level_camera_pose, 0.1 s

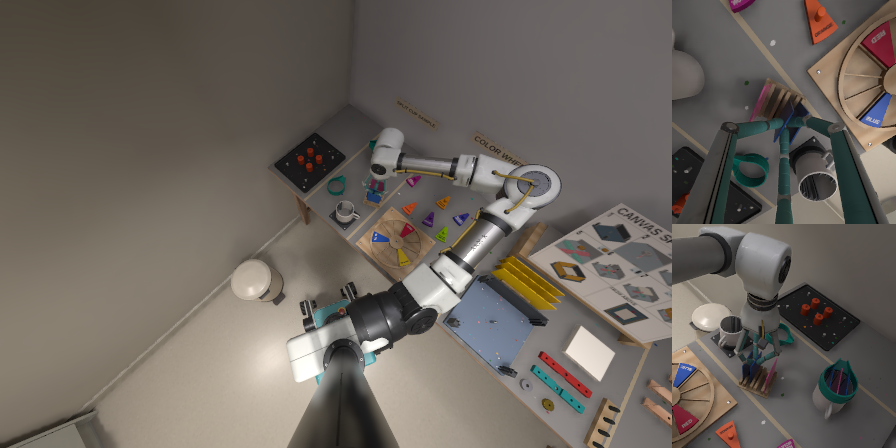R 163 853 481, 0 100 0, -41 0 -91, 6, tips 0 -8 200, 8 5 200, -8 5 200. Base. Camera 1783, 0 93 36, 100 0 0
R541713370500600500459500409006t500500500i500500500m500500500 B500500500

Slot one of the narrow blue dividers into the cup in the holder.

R541709370500600500459500409003t500499499i501499500m505496500
